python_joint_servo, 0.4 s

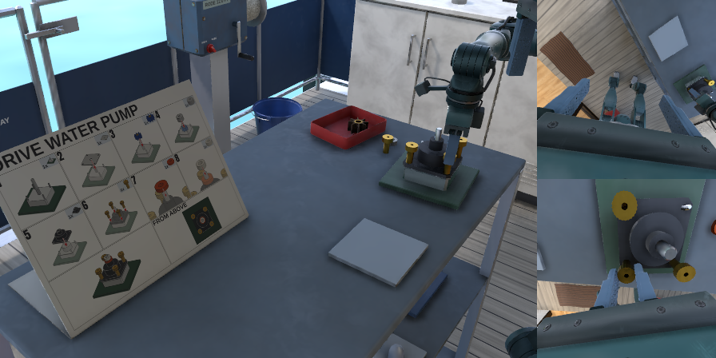R joints 64 64 -64 121 -99 97 79, 385 -274 959, 1 -1 -100, -43 -90 0, 26. L joints 120 18 -82 68 -68 115 -123, 472 89 1268, 0 0 -100, 0 -100 0, 110. Torso joints 417. Base. Camera 860 672 1510, -8 -85 -53, -100 9 1
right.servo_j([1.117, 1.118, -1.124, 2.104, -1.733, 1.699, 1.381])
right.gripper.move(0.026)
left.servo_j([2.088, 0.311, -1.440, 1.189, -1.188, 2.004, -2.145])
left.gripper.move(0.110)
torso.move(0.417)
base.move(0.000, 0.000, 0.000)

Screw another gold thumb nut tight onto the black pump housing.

right.servo_j([1.088, 1.120, -1.092, 2.109, -1.737, 1.694, 1.901])
right.gripper.move(0.016)
